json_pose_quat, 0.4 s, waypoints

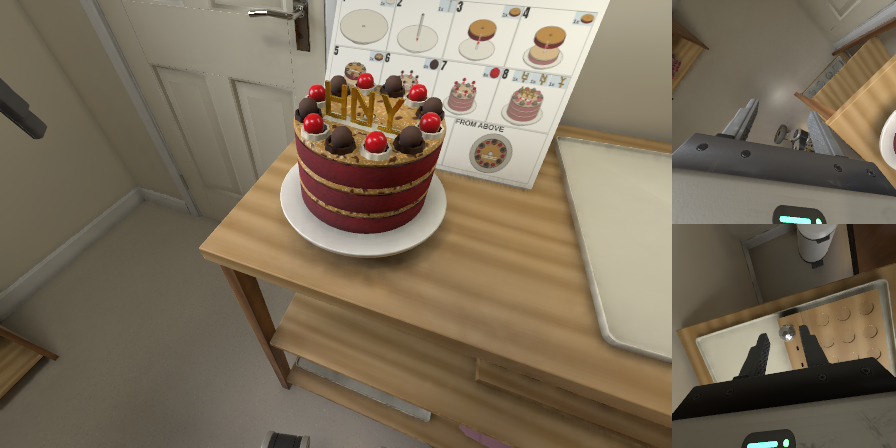R 374 -738 128, 1 -33 -95, -95 29 -11, 42. L 372 421 183, 25 7 -97, 26 -97 0, 68. Base. Camera 118 9 356, 66 8 -74, 11 -99 0
{"right": {"position": [0.374, -0.738, 0.128], "rotation": [0.095, 0.579, -0.799, 0.135], "gripper": 0.042}, "left": {"position": [0.372, 0.421, 0.183], "rotation": [0.017, -0.983, -0.130, -0.130], "gripper": 0.068}, "base": [0.000, 0.000, 0.000]}

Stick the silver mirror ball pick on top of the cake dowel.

{"right": {"position": [0.375, -0.740, 0.098]}, "left": {"position": [0.372, 0.421, 0.182]}}
